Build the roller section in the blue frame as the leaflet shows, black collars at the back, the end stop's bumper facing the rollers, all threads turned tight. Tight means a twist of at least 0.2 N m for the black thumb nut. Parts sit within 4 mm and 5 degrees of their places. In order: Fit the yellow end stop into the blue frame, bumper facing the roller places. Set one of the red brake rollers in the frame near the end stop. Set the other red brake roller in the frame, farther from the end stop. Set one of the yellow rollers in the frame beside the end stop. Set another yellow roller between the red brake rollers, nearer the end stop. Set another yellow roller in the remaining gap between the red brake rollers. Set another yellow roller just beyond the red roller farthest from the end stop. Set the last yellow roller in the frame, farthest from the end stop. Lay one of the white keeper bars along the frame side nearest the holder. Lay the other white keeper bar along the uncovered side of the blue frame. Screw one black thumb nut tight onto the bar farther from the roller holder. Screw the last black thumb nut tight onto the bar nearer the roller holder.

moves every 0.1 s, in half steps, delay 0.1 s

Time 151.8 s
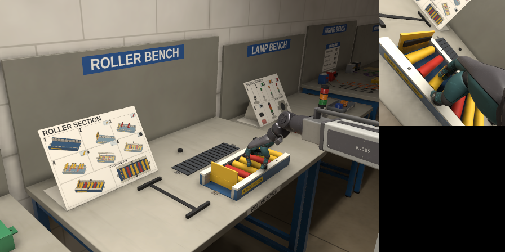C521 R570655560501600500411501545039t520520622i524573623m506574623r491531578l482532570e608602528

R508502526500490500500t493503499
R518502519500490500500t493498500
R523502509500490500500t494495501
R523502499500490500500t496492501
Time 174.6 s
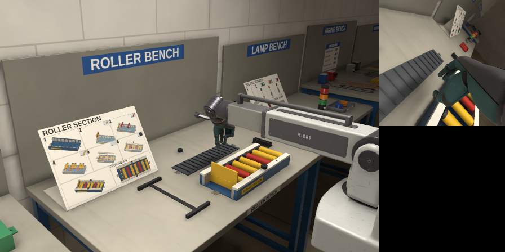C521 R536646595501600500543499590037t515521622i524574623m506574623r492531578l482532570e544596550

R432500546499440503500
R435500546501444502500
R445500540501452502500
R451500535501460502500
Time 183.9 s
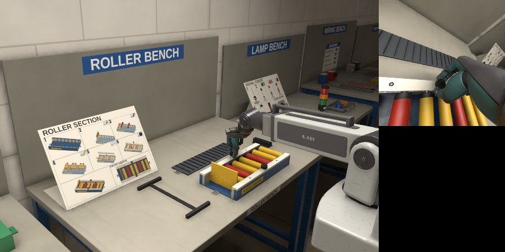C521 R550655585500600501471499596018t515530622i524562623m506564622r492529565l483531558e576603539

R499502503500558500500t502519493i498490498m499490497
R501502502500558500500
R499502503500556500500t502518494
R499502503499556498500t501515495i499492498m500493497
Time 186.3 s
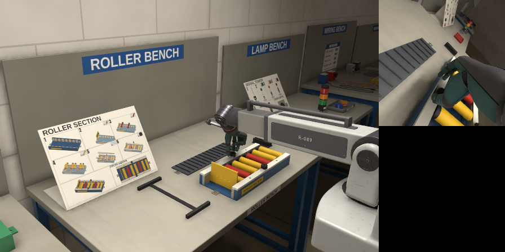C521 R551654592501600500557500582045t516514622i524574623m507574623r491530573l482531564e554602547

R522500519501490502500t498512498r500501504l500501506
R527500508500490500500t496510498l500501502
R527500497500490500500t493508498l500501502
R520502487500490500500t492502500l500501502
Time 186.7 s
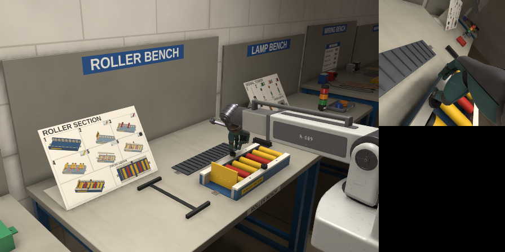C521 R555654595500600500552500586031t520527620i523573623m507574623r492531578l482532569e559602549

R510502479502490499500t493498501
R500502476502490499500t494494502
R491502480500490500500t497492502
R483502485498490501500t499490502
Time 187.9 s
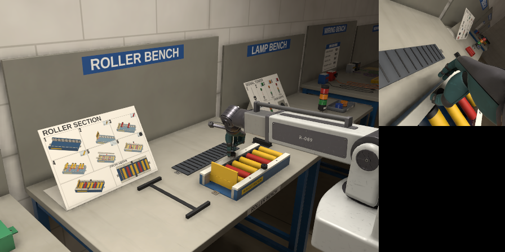C521 R550654591501600500532500595046t517512623i523573623m507574623r491531578l482532570e559602544

R513500520500490500500t499508499
R521500513500490500500t497508499
R525500505500490500500t494508499
R526502492500490500500t492506499
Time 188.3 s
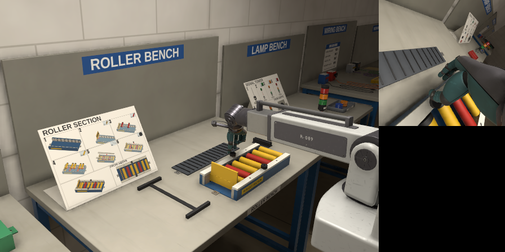C521 R552654596500600500525500597038t525521622i523573623m507574623r491531578l482532570e563602547

R519502482500490500500t490501500
R510502476500490500500t489495501
R498504475500490500500t491490502
R488504479500490500500t494487502
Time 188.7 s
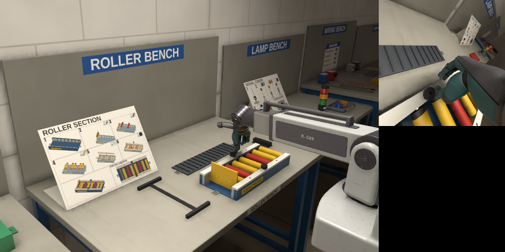C521 R555654592500600500518500598026t514532620i523573623m507574623r491531578l482532570e568602544

R482502483500490500500t498486502
R477502491500490500500t501487502
R474502498500490500500t505491501
R475502505500490500500t508495501
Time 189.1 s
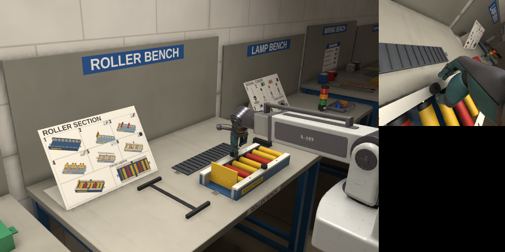C521 R553655590500600501511499599039t507519621i523573623m507574623r491531578l482532570e568602541

R478500510500490500500t509500501
R482500517500492500500t509503500
R490502524500492500500t508506500
R496502527500490500500t505508499
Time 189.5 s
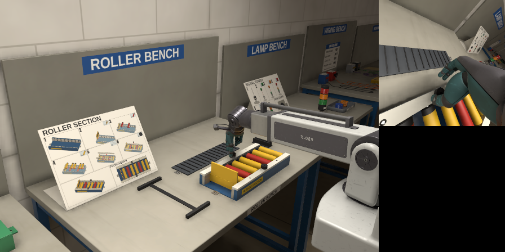C521 R548655591501600500503500600047t516511623i523573623m507574623r491531578l482532570e565602543

R507500524500490500500t501510499
R516500520500490500500t498512498
R523500513500490500500t495512498
R527500501500490500500t493509499
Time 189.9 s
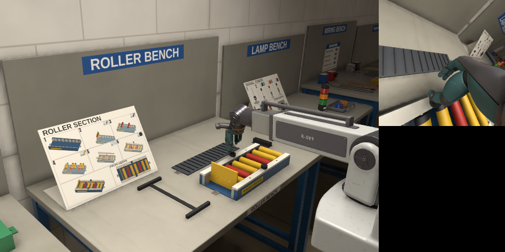C521 R549655596501600500496500600040t526519622i523573623m507574623r491531578l482532570e567602547

R525500490500490500500t491503500
R517502482500490500500t489497501
R506504477500490500500t488492502
R496504476500490500500t490488503
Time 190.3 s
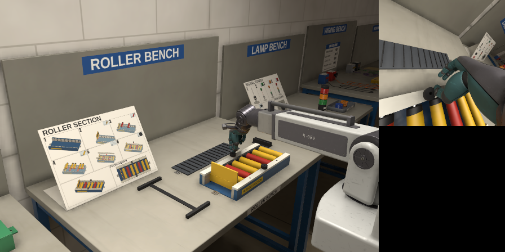C521 R553654594501600500489500599025t516534619i523573623m507574623r491531578l482532570e573602546

R487504477500490500500t495485503
R482502483500490500500t500485503
R483502490500492500500t504488502
Rt508493501
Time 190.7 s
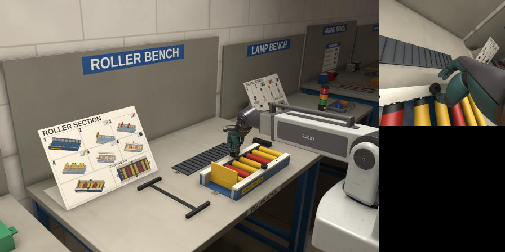C521 R551655590501600501481500598040t505519622i523573623m507574623r491531578l482532570e573602542

Rt509498501
Rt505503500
R499500503t503506499
Rt502507499
Rt502508499
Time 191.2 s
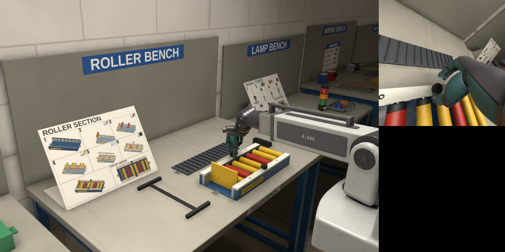C521 R550655589501600501480500598043t514515622i523573623m507574623r491531578l482532570e573602541

Rt502508499
Rt502509499
Rt502510498
Rt502511498
Rt502512498
R496500505
R489500505500496500500t503513498
R481500508500492500500
R477500513500490500500t504515498
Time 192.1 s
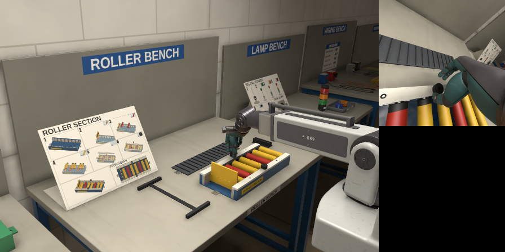C521 R549655589501600500478500598043t514516622i523573623m507574623r491531578l482532570e572602541

R479500519500490500500
R486500526500490500500t500517497
R497500528500490500500
R508500526500490500500t495507498
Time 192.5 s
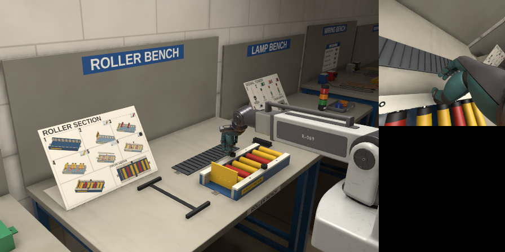C521 R545655592501600500471500596031t520528621i523573623m507574623r491531578l482532570e570602545

R516500520500492500500t495501499
R519500511500492500500t497493501
R520500501500490500500t499490502
R518500490500490500500
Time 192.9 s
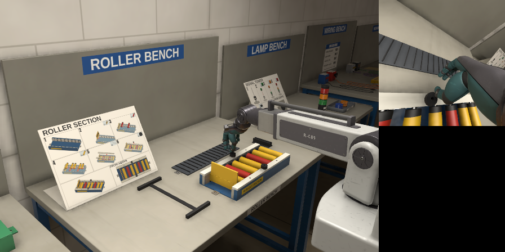C521 R549655596501600500465500594029t515530620i523573623m507574623r491531578l482532570e574602549

R514502481500490500500t500491502
R506502477500490500500t500489502
R498502475498490501500t502487503
R488502479498492501500t504487503
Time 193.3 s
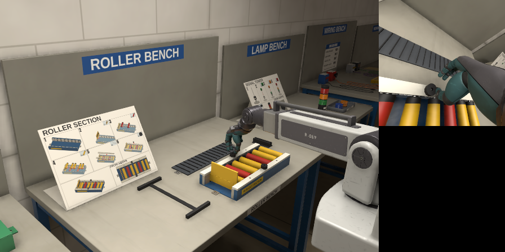C521 R551655592501600501457500590032t511527620i523573623m507574623r491531578l482532570e578602547

R482502483500492500500t506490502
R478502488500490500500t508496501
R476500492500490500500t507501500
R477500501500492500500t505505500
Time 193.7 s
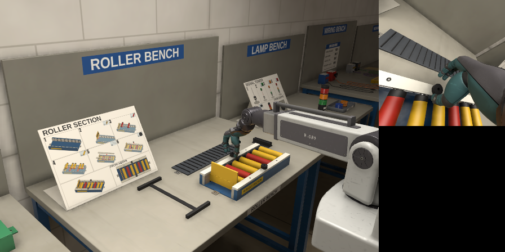C521 R548655589501600501451500587046t515513623i523573623m507574623r491531578l482532570e578602545

R478502510500492500500t502506499
R482502517500490500500t501508499
R490500521498490501500t498508499
R501500526498492501500t497509499
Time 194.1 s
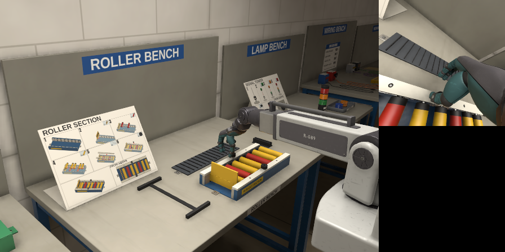C521 R543655590501600501445500583044t521515623i523573623m507574623r491531578l482532570e575603547

R511500527500490500500t494510499
R518500519502490499500t492508499
R526500509500490500500t490503499
R525502498500490500500t490498500
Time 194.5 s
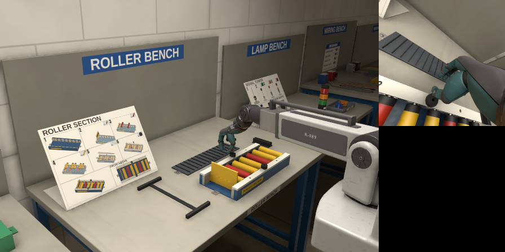C521 R545655594501600500439500580029t521529621i523573623m507574623r491531578l482532570e576602552

R521502488500490500500t491493501
R514502481500490500500t493490502
R507504478500490500500t497488502
R499504477500490500500t501488502
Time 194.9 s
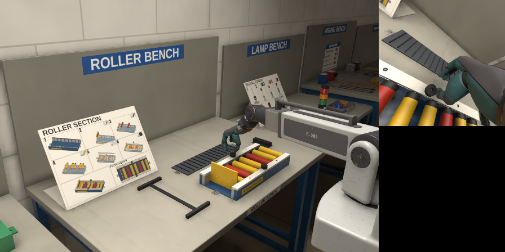C521 R549655592501600501433500575030t509529620i523573623m507574623r491531578l482532570e581602551

R492502477500490500500t504489502
R483500482498490501500t506492502
R479500487498492501500t509497501
R477502494500492500500t510501501
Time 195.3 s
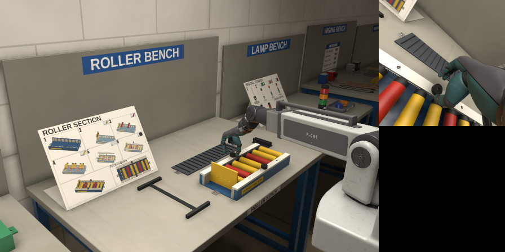C521 R547655588500600501428500569045t508514622i523573623m507574623r491531578l482532570e582602549

R477502501500490500500t509506500
R476502511500490500500t508509499
R480500521500492500500t505512499
R488500525500492500500t501515498
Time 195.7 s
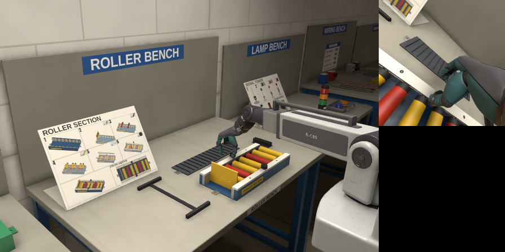C521 R543655588501600501423500564049t520510623i523573623m507574623r491531578l482532570e579603550

R500502529500490500500t497515498
R512500525500490500500t495510498
R521500524500490500500
R530502516500490500500t491500500
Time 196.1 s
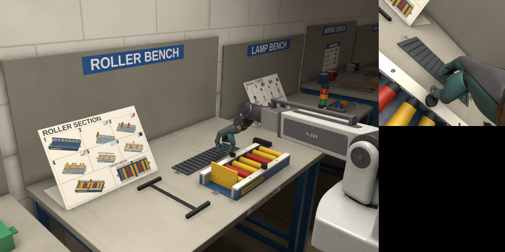C521 R543655593501600501419500559029t524529620i523573623m507574623r491531578l482532570e578602556

R534504504500490500500t490496501
R532502486500490500500t492494501
R525500473500490500500t497494501
R513500465500490500500t501495501
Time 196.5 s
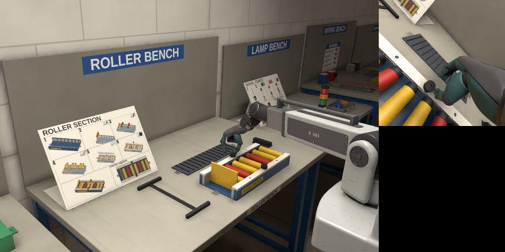C521 R550655592501600501415500552033t513526621i523573623m507574623r491531578l482532570e585603558

R502500463500492500500
R497500478500494500500
R498502494
hold
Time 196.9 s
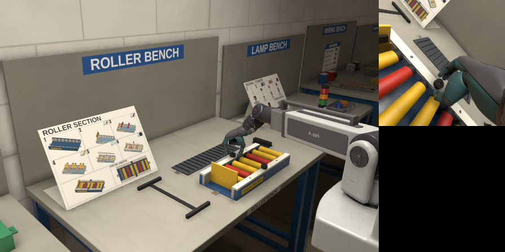C521 R551655586500600501412500548036t514522622i523573623m507574623r491531578l482532570e587603552

hold
Rt501501500m500499500
R498502501t501505500i500497500m500496500
R497502502
R497502502500502500500m500496500
R498502501500504500500t500503500i500497500m500496500
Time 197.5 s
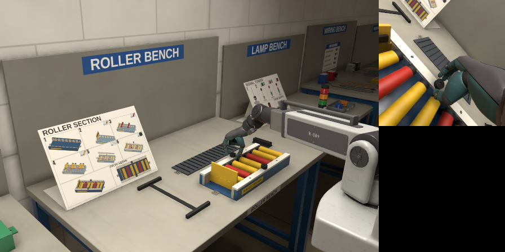C521 R550655586500600501412500547031t515526622i523571623m507571623r491531578l482532570e587603553

R498502501500508500500t500499500m500496500
R498500501500512500500i500498500m500496500
R498500501500514500500i500497500m500496500
R501500502500518500500t500499500m500496500
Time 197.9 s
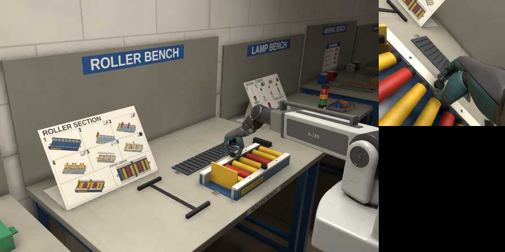C521 R550656586500600501415500553027t515526622i523569623m507566623r491531578l482532570e586603551

R499500503500524500500i500497500m500496500
R498500501500534500500i500497500m500495500
R500502500500544500500m499500500
R500500500500546500500i500497500
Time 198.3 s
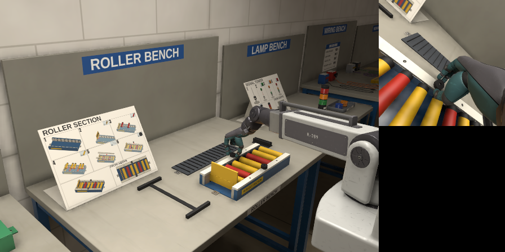C521 R550656586500600501427500568024t515525622i523565623m507563623r491531578l482532570e584603547

R499500503500546500500i500497500
R499500503500548500500i500497500m500501500
R501500502500548500500i500496499
R500500500500548500500t500507499i500498500m500497499r500500499
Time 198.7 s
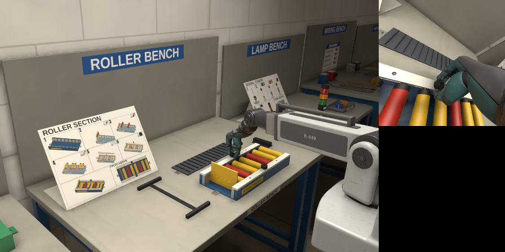C521 R550656586500600500456500590024t515525622i523563623m506564623r491531578l482532570e579603541

R501502502500548500500t502520494i499492498m500490496r500499496l501499497
R499500503500548500500t503531488i497486496m499484493l501499496
R499500503500546500500i497485495r500499496l502499496
R501500502500548500500t504521492i498489497m500489495r500499496l502500496
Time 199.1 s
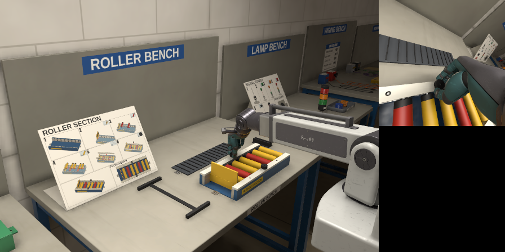C521 R550656586500600500491500600018t514529621i524561623m506562622r492531576l482532568e571603538

R502500503499548498500t506525490i498488496m500488494r500499496l502500496
R502500503499548498500t508527488i498486495m500486493r500499496l501499496
R502500503500548500500t508531486i497485495m499484493r500499496l501499496
R504500502500548500500t509531486r500499496l500499496
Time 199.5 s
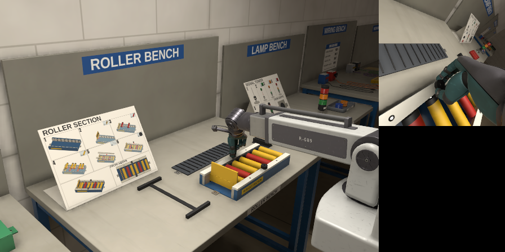C521 R550656586500600500527499596017t511529621i524560622m506562622r492530572l484531563e562603539

R502500503500548500500t510531486r500499496
R502500503499540498500r500499496l500500498
R504500502497528499500t512531485r500500496
R504500502498516501500
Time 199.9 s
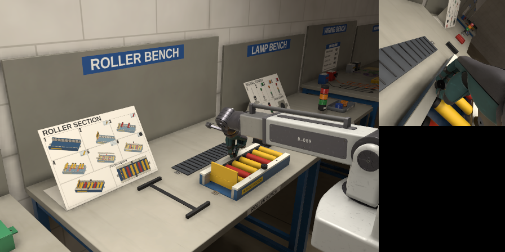C521 R550656586500600501554499584016t510529621i525559622m505561622r492528568l483530559e554603542

Rt513531485r500500497l500501499
hold
hold
R503500501500512500500t515531485m500485492r500501498
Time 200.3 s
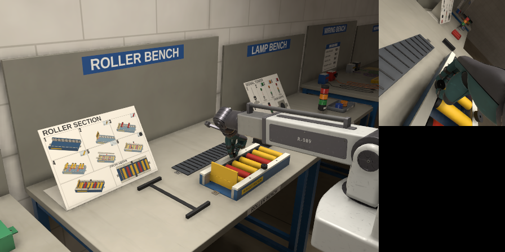C521 R550656586500600501562499578016t510529621i525559622m505561622r492528565l483531557e553603543

R504500502500522500500
R504500502497532499500i496485495r500501498
R504500502498540501500
R503500501498536501500
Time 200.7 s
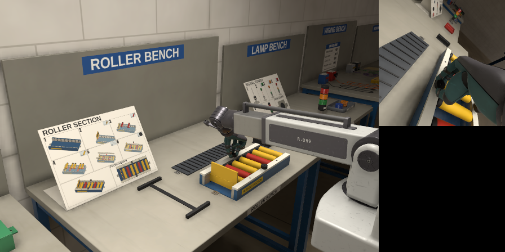C521 R551656586501600501575499566016t510529621i525559622m506561622r492529564l483531556e550603545

R503500501498528501500t516532484i496484494
R501500504498516501500
hold
hold
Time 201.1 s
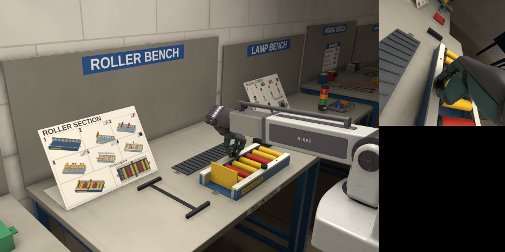C521 R551655586500600501585499552016t510529621i524560622m506560622r492529564l483531556e546603549

R499500503500512500500t518532484i496483494m500487494
R499500503500524500500
R501500504498534501500
R501502504498538501500
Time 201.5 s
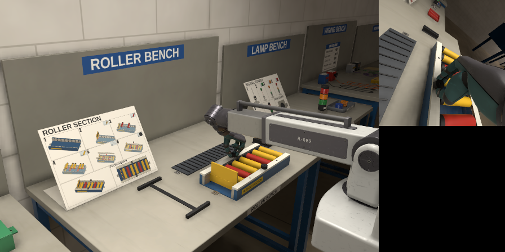C521 R551655585501600501591499542016t510529621i523560622m507561622r492529564l483531556e545604551

R499502506498536501500t519533483m498486493
R499500506498528501500
R499500506498516501500
R499502506
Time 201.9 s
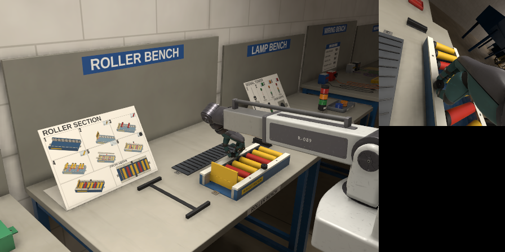C521 R551655585501600501598499521016t509530621i523560622m505560622r492529564l483531556e541604556

Rt521532483m500488494
R499500506
R499500506498504501500
R499500506498512501500
R500500507498522501500i497481493m500489495
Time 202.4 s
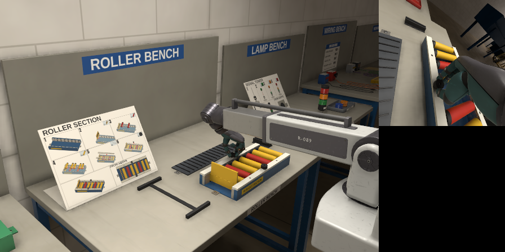C521 R551655585501600501598499519015t509530621i523561622m505559621r492529564l483531556e541604557

R500502507498534501500
R499502506499542503500i497480493m501490496
R500500507499538503500
R500500507498528501500
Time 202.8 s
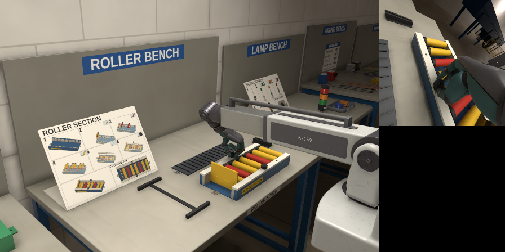C521 R551655585501600501600499495014t508531620i524561623m505559621r492529564l483531556e539604563

R500502507498516501500
Ri496478492m499489495
Rt510528487i498484495m499489494
R501500512
